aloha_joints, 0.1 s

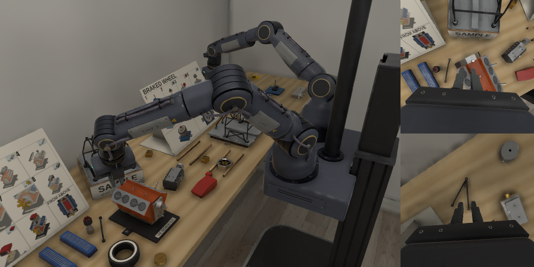R joints 7 56 -11 52 -17 55 20, 676 -366 88, 22 -11 -97, -44 -90 1, 18. L joints 58 33 24 69 -8 64 -71, 475 545 151, 28 -23 -93, -53 -85 5, 14. Torso joints 502. Base. Camera -149 1066 751, 46 -73 -50, -85 -52 -3
[1.014, 0.575, 0.427, 1.196, -0.141, 1.120, -1.240, 0.13, 0.118, 0.973, -0.187, 0.910, -0.297, 0.960, 0.352, 0.16, 0.502, 0.000, 0.000, 0.000]

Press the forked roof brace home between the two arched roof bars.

[1.071, 0.689, 0.440, 0.993, -0.126, 1.215, -1.394, 0.13, 0.127, 1.001, -0.192, 0.919, -0.300, 0.909, 0.363, 0.20, 0.502, 0.000, 0.000, 0.000]
